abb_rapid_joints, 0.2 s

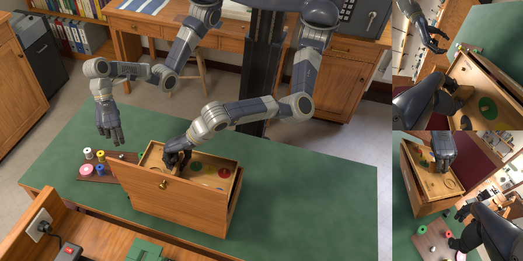R joints 20 58 5 63 28 -102 -52, 614 -315 192, 0 0 -100, 77 64 0, 46, tips 15 16 124, 24 77 126, 6 78 126, -10 41 66, -21 39 59. L joints -1 73 -52 49 64 -68 -57, 650 -72 184, 37 7 -93, -6 100 6, 8, tips 16 -34 124, 23 -58 126, 4 -57 125, -10 -43 56, -22 -41 51. Torso joints 582. Base. Camera 1179 239 1040, -61 -28 -75, -40 92 -2
T_ROB_R: MoveAbsJ [19.8,58.4,5.3,63.3,28.5,-101.6,-52.1], vmax, fine, tool0;
T_ROB_R: g_MoveTo 46.1;
T_ROB_R: Set_thumb [14.8,16.3,124.3];
T_ROB_R: Set_index [23.6,77.2,125.5];
T_ROB_R: Set_middle [6.4,77.6,125.6];
T_ROB_R: Set_ring [-9.9,40.7,66.2];
T_ROB_R: Set_little [-21.0,39.5,59.3];
T_ROB_L: MoveAbsJ [-1.2,72.9,-51.7,48.9,64.3,-67.6,-56.6], vmax, fine, tool0;
T_ROB_L: g_MoveTo 7.8;
T_ROB_L: Set_thumb [15.6,-34.4,124.2];
T_ROB_L: Set_index [23.2,-57.7,125.8];
T_ROB_L: Set_middle [3.8,-56.7,125.1];
T_ROB_L: Set_ring [-9.7,-42.7,56.0];
T_ROB_L: Set_little [-21.9,-41.5,51.1];
Set_torso [582.0];
Set_base [0.0,0.0,0.0];

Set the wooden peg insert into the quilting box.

T_ROB_R: g_MoveTo 45.9;
T_ROB_R: Set_thumb [15.0,16.3,124.9];
T_ROB_R: Set_index [23.5,77.6,125.5];
T_ROB_R: Set_middle [6.4,77.6,125.5];
T_ROB_R: Set_ring [-9.9,40.6,66.3];
T_ROB_R: Set_little [-20.7,39.5,59.4];
T_ROB_L: MoveAbsJ [-1.4,73.0,-51.5,48.1,64.8,-68.0,-57.5], vmax, fine, tool0;
T_ROB_L: g_MoveTo 0.0;
T_ROB_L: Set_thumb [18.7,-67.1,108.4];
T_ROB_L: Set_index [19.8,-39.4,118.4];
T_ROB_L: Set_middle [4.8,-43.7,119.1];
T_ROB_L: Set_ring [-9.8,-42.9,55.7];
T_ROB_L: Set_little [-21.2,-40.6,51.9];
